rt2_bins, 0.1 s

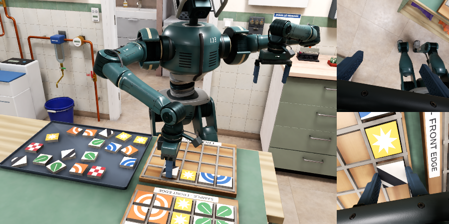R 537 -236 43, 1 -1 -100, 89 -46 1, 47. L 319 241 245, 0 1 -100, -22 -98 0, 110. Base. Camera 1247 -456 640, -85 25 -46, 26 96 3

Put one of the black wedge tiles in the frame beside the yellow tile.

0 128 128 126 128 128 128 167 128 128 128 128 128 128 0 128 128 128
